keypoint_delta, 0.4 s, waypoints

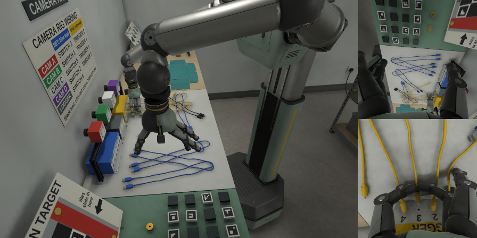R -304 770 1115, 2 100 -2, 7 -2 -100, 0, tips 0 -10 129, 23 78 145, 0 7 131, -23 80 144. L -72 457 441, -1 100 0, -100 -1 -6, 126, tips 0 76 145, 23 -102 129, 0 -74 147, -23 -102 129. Base. Camera 791, -3 62 78, 100 5 0

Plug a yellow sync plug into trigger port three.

R504501510500500481500497481t500505497i500500500m500492495r500498501 L500500500t500500500i500500501r500500501 B500500500
